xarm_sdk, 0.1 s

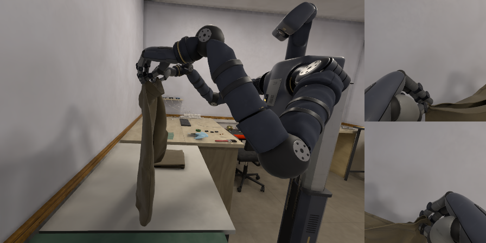R 662 -61 549, 32 55 -77, 81 26 53, 0, tips 17 48 121, 25 58 126, 3 55 125, -12 49 122, -27 52 110. L 602 262 552, 49 -37 -79, -85 0 -53, 0, tips 11 -51 120, 21 -56 126, 4 -58 128, -13 -47 122, -28 -49 109. Base. Camera 430 800 532, 10 -98 -20, -99 -11 6
right.set_servo_cartesian([661.9, -61.0, 549.3, 145.6, -20.9, 121.9])
right.set_gripper_position(0)
right.move_thumb(16.8, 47.8, 121.1)
right.move_index(25.1, 57.6, 126.2)
right.move_middle(3.1, 55.0, 125.4)
right.move_ring(-12.2, 49.4, 121.5)
right.move_little(-27.2, 51.7, 109.6)
left.set_servo_cartesian([601.9, 261.9, 551.8, -146.3, -18.3, -101.8])
left.set_gripper_position(0)
left.move_thumb(11.2, -51.1, 120.0)
left.move_index(21.2, -55.5, 126.4)
left.move_middle(3.9, -57.8, 127.6)
left.move_ring(-12.6, -47.2, 121.7)
left.move_little(-28.0, -48.8, 109.4)
base.move(0.0, 0.0, 0.0)

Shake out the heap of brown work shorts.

right.set_servo_cartesian([661.5, -61.2, 549.8, 145.6, -20.9, 121.9])
right.move_thumb(19.7, 72.4, 107.1)
right.move_index(19.6, 36.0, 116.5)
right.move_middle(4.5, 45.8, 120.4)
right.move_ring(-12.2, 49.4, 121.6)
right.move_little(-27.1, 51.7, 109.6)
left.set_servo_cartesian([601.5, 262.0, 552.4, -146.3, -18.3, -101.8])
left.move_thumb(19.7, -73.3, 107.2)
left.move_index(19.6, -32.9, 116.1)
left.move_middle(4.7, -43.2, 119.7)
left.move_little(-28.0, -49.3, 109.4)
